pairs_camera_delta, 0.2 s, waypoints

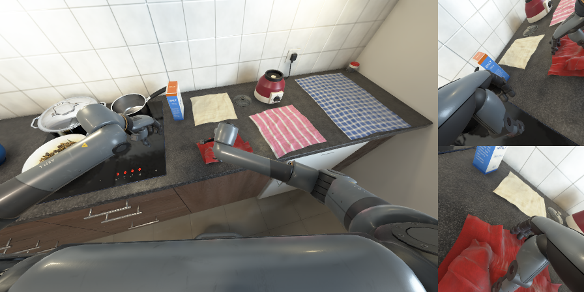R 1 -7 739, 0 61 80, -8 -79 60, 96, tips 17 -10 122, 29 106 123, 6 107 124, -18 107 121. L -267 -34 602, 0 56 83, -30 79 -54, 50, tips 16 -14 124, 27 -80 125, 6 -81 125, -16 -80 121. Base. Head -2 55. Camera 1520, 0 -57 -82

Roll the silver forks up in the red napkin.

R: position x=+0 y=+0 z=+0 grip=-1 thumb thumb_x=+0 thumb_y=+4 thumb_z=+1 index index_x=+0 index_y=-1 index_z=+0 middle middle_x=+0 middle_y=-1 middle_z=+0 ring ring_x=+0 ring_y=-1 ring_z=+0 | L: position x=+0 y=+0 z=+1 grip=+1 thumb thumb_x=+0 thumb_y=+0 thumb_z=+0 index index_x=+0 index_y=+0 index_z=+0 middle middle_x=+0 middle_y=+0 middle_z=+0 ring ring_x=+0 ring_y=+0 ring_z=+0 | base forward=+0 left=+0 turn_left=+0.0
